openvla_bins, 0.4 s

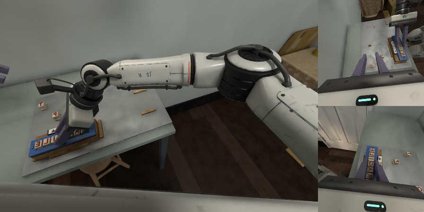R -306 92 399, -66 63 40, -37 -74 55, 29. L -468 -95 380, 62 24 75, 38 75 -55, 34. Base. Camera 443, 0 -59 -80

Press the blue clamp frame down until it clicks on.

139 118 122 128 129 128 119 128 128 128 128 128 128 67 128 128 128
